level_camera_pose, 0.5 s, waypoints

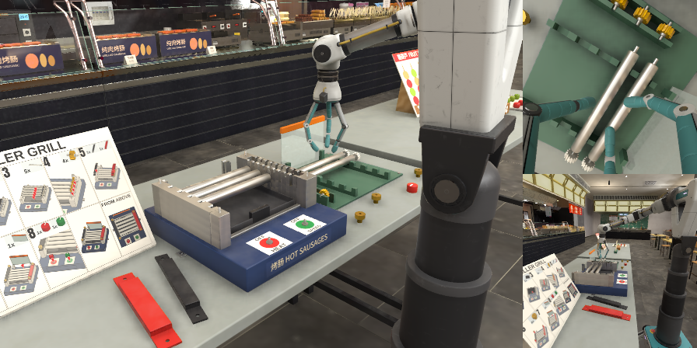R 189 444 1333, 0 100 -1, -70 1 71, 46, tips 0 -29 199, 25 15 199, -25 15 200. Base. Camera 1326, -1 37 93, 100 2 0
R547611583500600499430501571046t500500500i500500500m500500500 B500500500

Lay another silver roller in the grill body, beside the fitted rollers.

R551628588499600500430500571045
